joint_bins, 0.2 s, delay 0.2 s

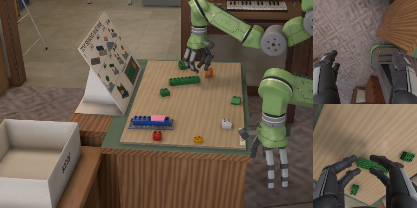R joints 28 -23 67 71 115 155 61, 408 -373 88, 1 0 -100, 90 43 1, 30, tips 18 -26 146, 18 19 145, -18 19 144, -18 -19 144. L joints 27 -39 80 74 64 -153 128, 370 342 99, 0 0 -100, 0 -100 0, 126, tips 18 74 147, 18 -74 147, -18 -74 147, -18 74 147. Torso joints 704. Base. Camera 807 1366 891, -11 -87 -48, -99 14 -2

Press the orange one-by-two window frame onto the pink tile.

147 130 127 126 130 126 121 79 128 128 128 128 128 128 128 128 128 128 128 128 128 128 128 128 128 128 128 255 128 128 128 128 128 128 128 128 128 128 128 128 128 128 128 128
